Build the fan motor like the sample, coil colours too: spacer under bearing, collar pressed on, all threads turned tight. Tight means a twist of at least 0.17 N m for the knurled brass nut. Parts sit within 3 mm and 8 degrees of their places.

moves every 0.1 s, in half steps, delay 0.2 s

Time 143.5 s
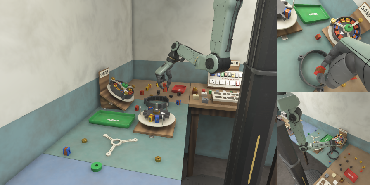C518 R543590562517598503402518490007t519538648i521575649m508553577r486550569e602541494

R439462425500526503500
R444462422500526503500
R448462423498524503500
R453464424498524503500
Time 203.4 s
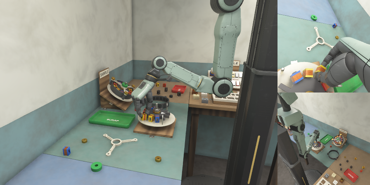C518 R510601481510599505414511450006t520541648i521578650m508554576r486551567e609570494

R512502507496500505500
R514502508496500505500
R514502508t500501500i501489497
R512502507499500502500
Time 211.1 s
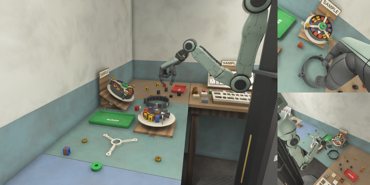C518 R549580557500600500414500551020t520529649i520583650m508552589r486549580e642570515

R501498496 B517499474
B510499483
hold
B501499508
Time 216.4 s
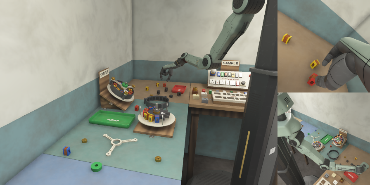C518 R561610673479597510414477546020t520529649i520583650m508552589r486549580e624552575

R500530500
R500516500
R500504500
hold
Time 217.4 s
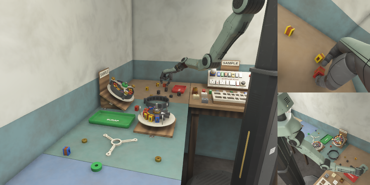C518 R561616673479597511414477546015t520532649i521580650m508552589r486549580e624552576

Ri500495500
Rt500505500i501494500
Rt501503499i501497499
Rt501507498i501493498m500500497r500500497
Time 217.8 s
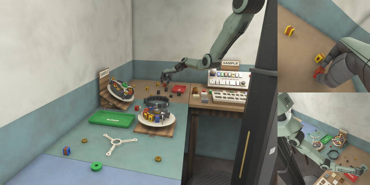C518 R561616673479597511414477546009t519536649i521575651m508552589r486549580e624552576

R500500500t501508497i501493497m500500496r500500496
R500494500t501509498i501491498
R500486500m500500496r500500497
R498466499m500500496r500500497
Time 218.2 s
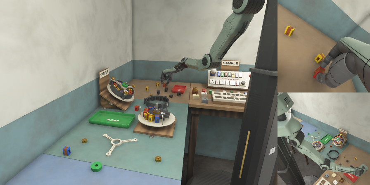C518 R561616673479597510414477546007t519537649i521574650m508553586r487549576e624552576

R492446491m500500496r500500497
R470438470m500500496r500501497
R446444446m500500496r500501497
R431458432
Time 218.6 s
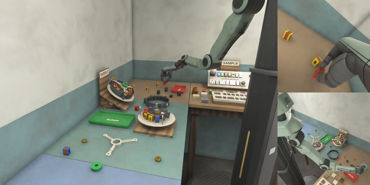C518 R560609673479597511414477546007t519537649i521574651m508553582r487549573e624553575

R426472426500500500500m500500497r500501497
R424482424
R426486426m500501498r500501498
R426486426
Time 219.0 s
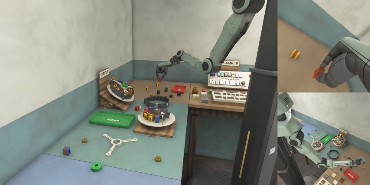C518 R544599657480597511414477546007t519537649i521574651m508553577r486550569e619559562

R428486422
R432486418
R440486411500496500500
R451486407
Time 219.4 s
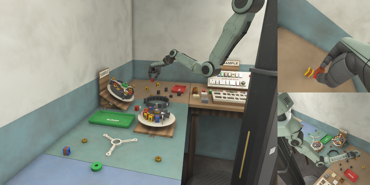C518 R528596640480597511414477546008t519537649i521574651m508554576r486551568e616562553

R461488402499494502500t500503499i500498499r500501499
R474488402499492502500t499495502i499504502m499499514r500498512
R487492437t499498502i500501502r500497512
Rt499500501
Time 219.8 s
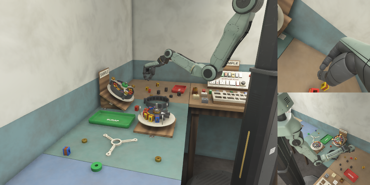C518 R517593619479597511413476543000t520546647i522565648m508554576r486551568e617565543

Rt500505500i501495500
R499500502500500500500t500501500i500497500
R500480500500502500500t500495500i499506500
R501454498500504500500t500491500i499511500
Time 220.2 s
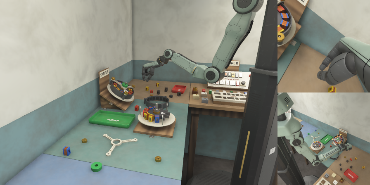C518 R517592613479597510412476542000t520545649i522566650m508553590r486548580e617566541

R503450502497514500500t500489500i498513500
R504466508494526501500t500489500i498512500
R504482511492532501500t500490500i498510500
R504492508492532501500
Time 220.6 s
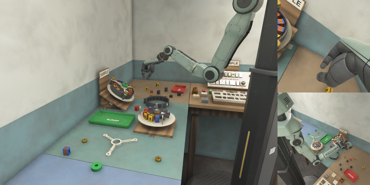C518 R517584614479597511416477549010t519536649i521576650m508553590r486548580e616565542

R504496508493532502500
R504500508493534502500
R507502508492534504500
R507500508494534505500
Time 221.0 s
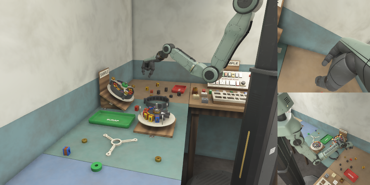C518 R518582616480598510432479570022t519528649i520584650m508553590r486548580e614565541

R506500509495534504500
R504500508495532504500
R505500506494532505500
R507502508494534505500
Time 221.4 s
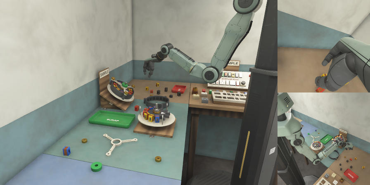C518 R519582618479597510453481586022t519528649i520584650m508553590r486548580e613565540

R507502508496534505500
R505500506496534505500
R507500508495534506500
R504500508497532508500
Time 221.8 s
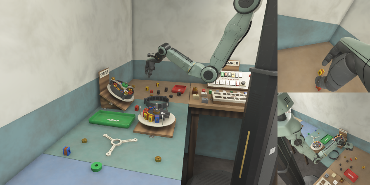C518 R521583619477597511478484596022t519528649i520584650m508553590r486548580e610564539

R504502508498534506500
R507502508498534506500
R505500506497534508500
R505500506497534508500
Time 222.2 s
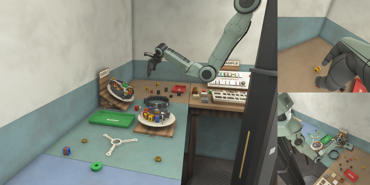C518 R522583621475596515505486599022t519528649i520584650m508553590r486548580e607563540

R507500508500534507500
R507502508500534507500
R505502506500534507500
R505500506500534507500
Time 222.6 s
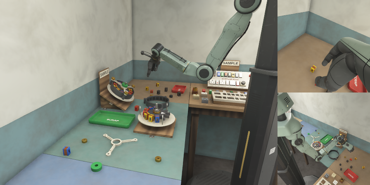C518 R523583623474594520531488594022t519528649i520584650m508553590r486548580e603561541

R505502506500534507500
R504500505502534507500
R504500505502534507500
R505500506502534507500
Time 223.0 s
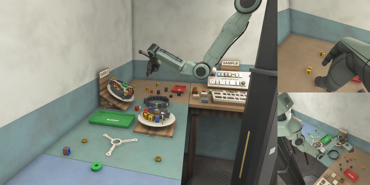C518 R524583625474593527555491583022t519528649i520584650m508553590r486548580e597558542

R505502506502534507500
R505502506502534507500
R505502506504534505500
R502500507505534506500
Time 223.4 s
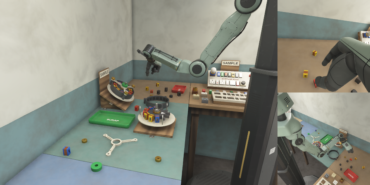C518 R525583626477591536576493565022t519528649i520584650m508553590r486548580e591555545

R502500507505534506500
R504500505504534505500
R504500505506534505500
R504502508506534505500
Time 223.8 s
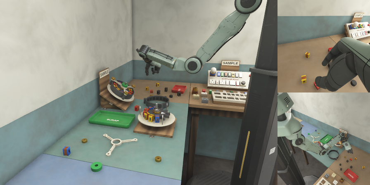C518 R527583628483588545590495543022t519528649i520584650m508553590r486548580e584550548

R502502507505534504500
R502502507505534504500
R502502507506534505500
R502500507506534505500
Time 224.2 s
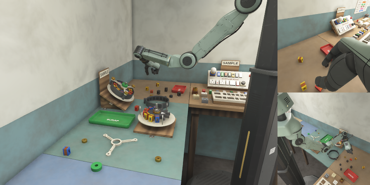C518 R528584630493585552598497517022t519528649i520584650m508553590r486548580e577542552

R502500507505530504500
R502500504504522501500
R502500501503512500500
hold
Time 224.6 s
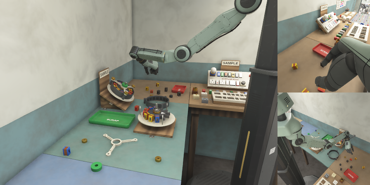C518 R529584632504582557600500493022t519528649i520584650m508553590r486548580e570533557

hold
hold
hold
R500506500
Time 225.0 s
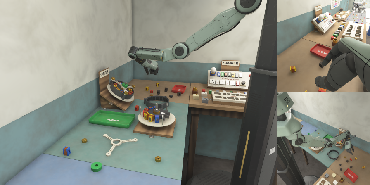C518 R529584632506582557599500490022t519528649i520584650m508553590r486548580e569532558

R500518500e502518501
R500532500e500536500
R500544500e500544500
R499552502e499540502
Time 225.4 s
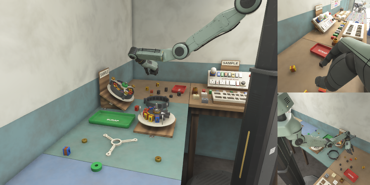C518 R529587632506582557599500490022t519528649i520584650m508553590r486548580e569536558

R500548500e499540502
R500542500e500540500
R500540500e502542501
R500540500e502544501
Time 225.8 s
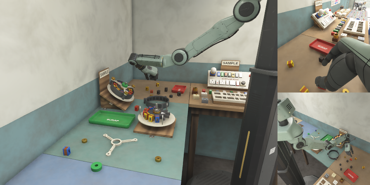C518 R529597632506582557599500490022t519528649i520584650m508553590r486548580e569545558

R500542500e502544501
R500538500e503544500
R500526500e503542500
hold
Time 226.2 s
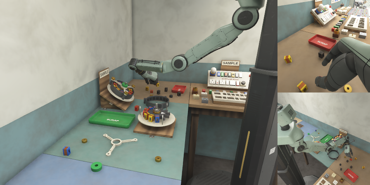C518 R529606632506582557599500490022t519528649i520584650m508553590r486548580e569552558

hold
hold
hold
hold
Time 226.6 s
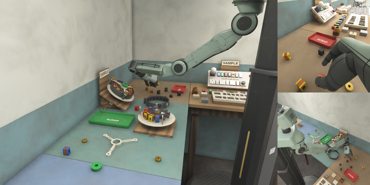C518 R529609632506582557599500490022t519528649i520584650m508553590r486548580e569557558

R498522499
R496540499499500502500
R496544499
R497540500
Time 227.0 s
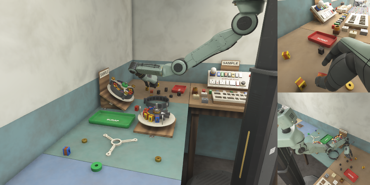C518 R528613632506582557600500490022t519528649i520584650m508553590r486548580e568556558

R498532499
R500526500
R500516500
hold
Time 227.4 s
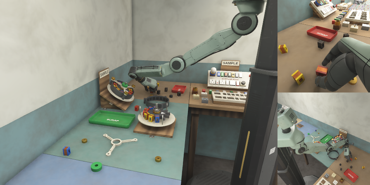C518 R528621632506582557599500490022t519528649i520584650m508553590r486548580e566552559

hold
Rt500502500i501497499
Rt500505500i501493500
Ri501495500
Rt499505500i500496500
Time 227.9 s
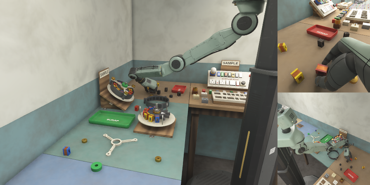C518 R528621632505582557599500490019t520529649i521581650m508553590r486548580e566552559

Rt499504500i500494500
Rt499504500
Rt499505500i500494500
Rt499505500i501494500
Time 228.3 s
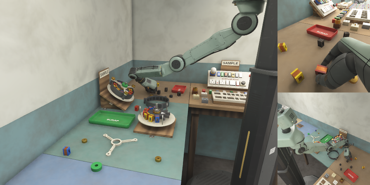C518 R528621632505582557599501490011t520534649i521575650m508553590r486548580e566552559

Rt499501500i500498500
Rt500506498i501494498m500500499r500500499
Rt500511497i502489496m500499496r500500497
Rt500513496i502488496r500500496
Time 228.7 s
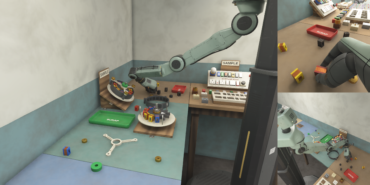C518 R528621632505582557599501490009t520535649i521573651m508553590r486548580e566552559

Rt500511497i501491497m500500496r500500496
Rt500509498i501494498m500500496r500500497
Rt500505499i501496499r500500497
R500496500m500500496r500501497
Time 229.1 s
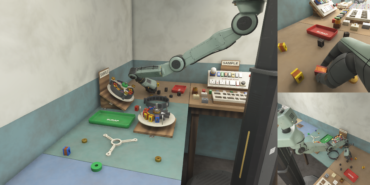C518 R528621632505582557599500490006t520537648i521570650m508553585r486548575e566552559

R500492500m501500496r500501497
R500492500r500501497
Rm500501497r500501498
hold
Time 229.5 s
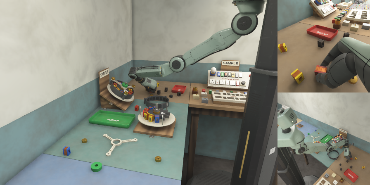C518 R528620632505582557600500490006t520537649i522571650m508553580r486549571e566553559

hold
R500494500e496492502
R500480500e499478502
R500466500e499464502
R501458498e499458502
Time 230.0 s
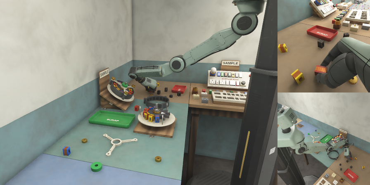C518 R528619632506582557599500490007t520537649i522571650m508554578r486550570e566551559

R501460498e499458502
R500474500e499470502
hold
Rt502506499r500501499
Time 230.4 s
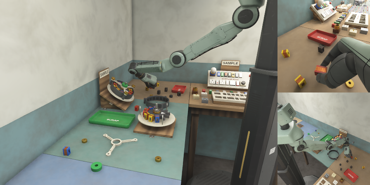C518 R528611632505582557599500490007t520537649i522571650m508554578r486550570e566542559

hold
hold
R503498500497492500500
R502498501493482500500
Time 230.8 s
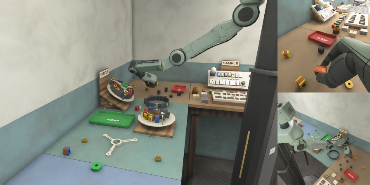C518 R528610632505582557599500490007t521537649i522571650m508554578r486551569e566542559

R503500500490474500500
R500500500488468499500m500500499
R503502500488464499500
R502500501488464499500
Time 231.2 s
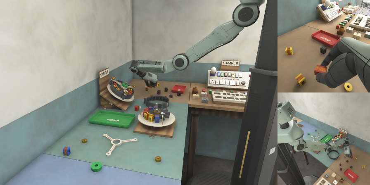C518 R528610631497586551600500505007t521537649i522571650m508554578r486551569e574554555

R500500500488466496500t501506498
R499500502488466496500
R499502502488466496500
R499500502489466494500
